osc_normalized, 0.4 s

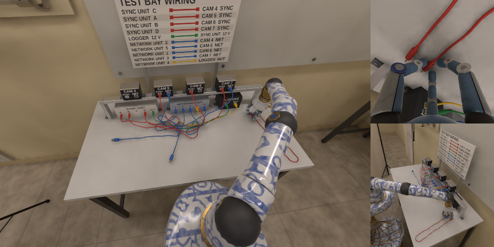R 618 -379 817, 14 3 -99, -39 92 -3, 25, tips 0 -21 147, 17 10 146, -18 10 147. Base. Head -8 50. Camera 16 140 1524, 64 -9 -77, -14 -99 0

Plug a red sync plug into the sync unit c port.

[-0.001, -0.002, -0.028, 0.000, 0.000, 0.000, 0.83, 0.000, 0.021, -0.001, -0.015, -0.008, -0.002, 0.035, -0.020, -0.001, 0.000, 0.000, 0.000, 0.000, 0.000]
